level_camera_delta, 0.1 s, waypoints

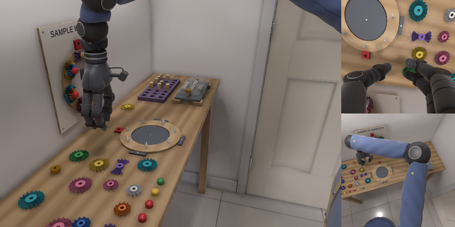R -204 369 700, -2 100 0, -20 -1 -98, 29, tips 0 -27 177, 15 25 178, -15 25 178. Base. Camera 478, 0 45 89, 100 0 0

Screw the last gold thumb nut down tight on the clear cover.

R483500477500492501501t500500500i500500500m500500500 B500500500
